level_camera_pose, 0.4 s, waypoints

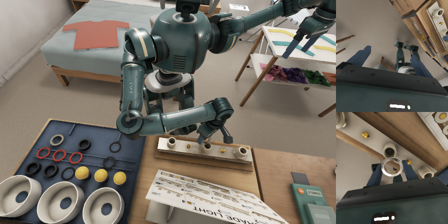R 204 619 316, -1 100 -1, -79 -2 -62, 55. L 531 335 562, 0 100 0, -89 0 -46, 110. Base. Camera 736, 5 81 58, 100 -7 0
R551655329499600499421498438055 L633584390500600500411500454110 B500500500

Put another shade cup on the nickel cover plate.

R555659323500600500422500438046
